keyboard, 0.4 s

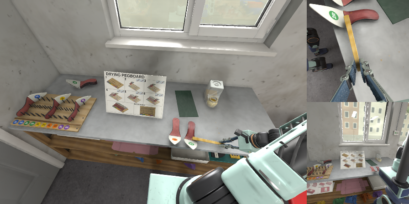R 413 722 303, -33 89 30, 22 -24 95, 13. Base. Head 6 49. Camera 762, 0 75 66, 100 0 0

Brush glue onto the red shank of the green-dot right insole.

> a8 f3 w2 x3
